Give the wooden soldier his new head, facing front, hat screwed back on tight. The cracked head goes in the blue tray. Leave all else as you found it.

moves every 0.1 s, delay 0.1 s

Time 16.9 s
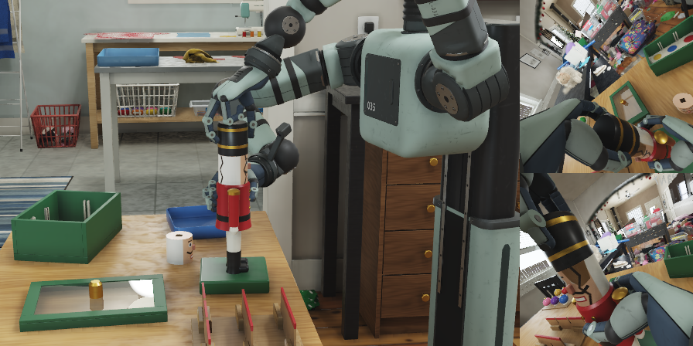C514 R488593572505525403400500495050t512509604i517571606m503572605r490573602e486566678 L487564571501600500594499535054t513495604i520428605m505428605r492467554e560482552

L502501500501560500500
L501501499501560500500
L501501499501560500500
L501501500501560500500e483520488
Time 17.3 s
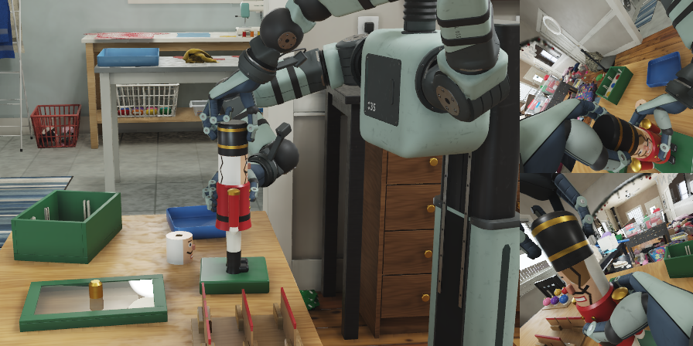C514 R488593572505525403400500495050t512509604i517571606m503572605r490573602e486566678 L487565572501600500586499449054t513494604i520428605m505428605r492466555e567493529

L501500500501559500500
L501500500500559500500
L502501499500559500500
L502501500501559500500
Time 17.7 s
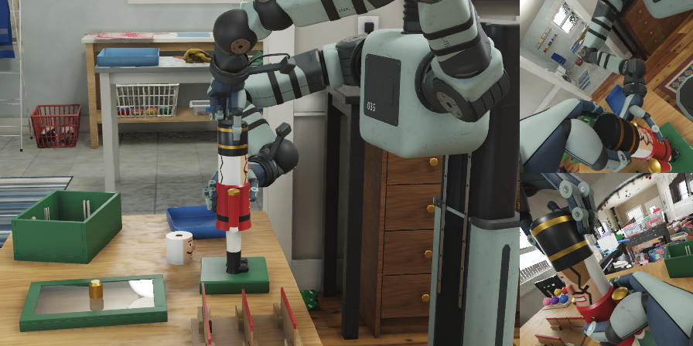C514 R488593572505525403400500495050t512509604i517571606m503572605r490573602e486566678 L487564571500600500525500403054t513494604i520428605m505428605r492466555e558498529

L502501500501559500500
L503501500500558500500
L503501499500554499500
Rm501489498r500495499 L503501499500546499500
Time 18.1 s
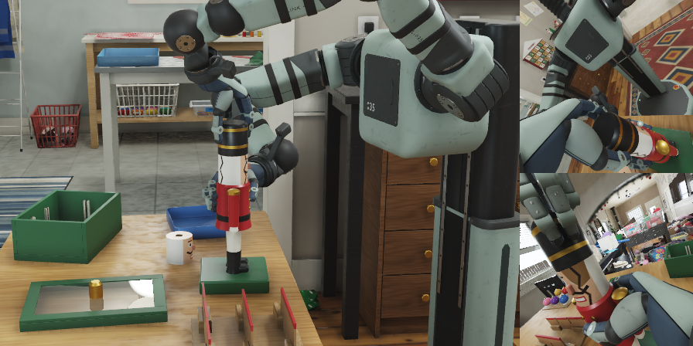C514 R488593572505525403400500495050t512509604i517571606m503572605r490573602e486566678 L487564572500600500432500426054t513494604i520428605m505428605r492466555e541498546

L502501499500528500500
Li499500500
L503501499
hold
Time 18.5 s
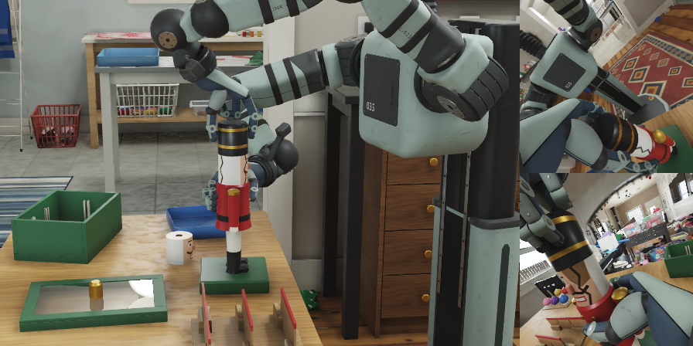C514 R488593572505525403400500495050t513509604i517571606m503572605r489573602e486566678 L487565572500600500411500454054t513494604i520428605m505428605r492466555e535499557

Lt500498500i500502500m500502500
Lt500495500i500505500m500505500
L503501500t500491500i500505500
Lt500495500i500501500m500500499
Lt500497500i500501500m500501500
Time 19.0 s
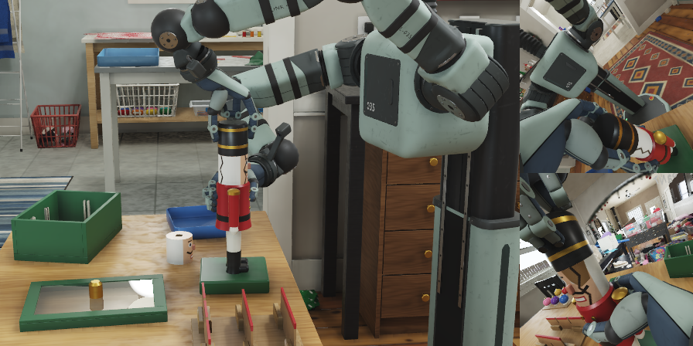C514 R488593572505525403400500495050t513509604i517571606m503572605r489573602e486566678 L487565572500600500412500453048t513491605i520430605m505430605r492466555e536499557

Lt501489499i500505500m500505499r500500499
L502501499500498500500t501482497i499510499m500510498r500500497
L502501499500488500500t501479497i499511499m500511498
L502501500500475500500i499511499m500511498
L502501500500461500500t502479496i499511499m500511498r500500498
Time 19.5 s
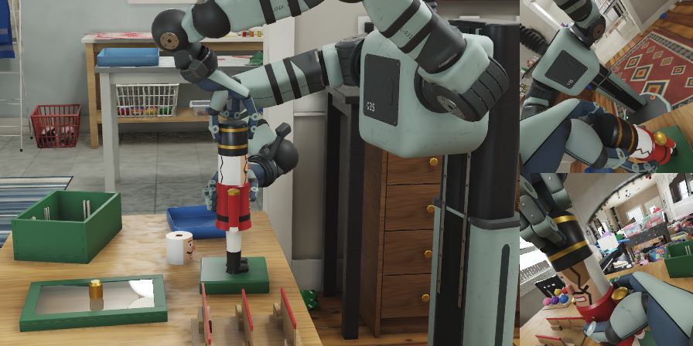C514 R488593572505525403400500495050t513509604i517571606m503572605r489573602e486566678 L487565572500600500413500450046t512489604i520431605m505431605r492466553e536499555

L503501500499449500500r500500498
L503501500499444501500r500500498
L502501500500444501500e535502459
L502501500500444501500r500499498
